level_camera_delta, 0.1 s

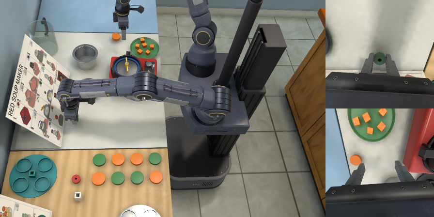R -96 1155 1201, 0 100 0, 15 0 -99, 71. L -282 1275 756, 0 100 1, -1 1 -100, 27. Base. Camera 2168, 7 83 55, 100 -9 0

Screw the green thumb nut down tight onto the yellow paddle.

R500500500 L520466522499492499473 B500500500
